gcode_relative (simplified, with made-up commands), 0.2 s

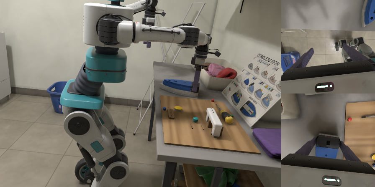R 536 17 52, 0 1 -100, -38 -92 -1, 101. L 299 356 212, 0 0 -100, 0 -100 0, 128. Base. Camera 30 -1151 451, 16 92 -36, 99 -13 10

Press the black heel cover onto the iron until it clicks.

T1 G91 G1 X-0.1 Y0.3 Z-1.0 A0.0 B0.0 C0.0 S90.9
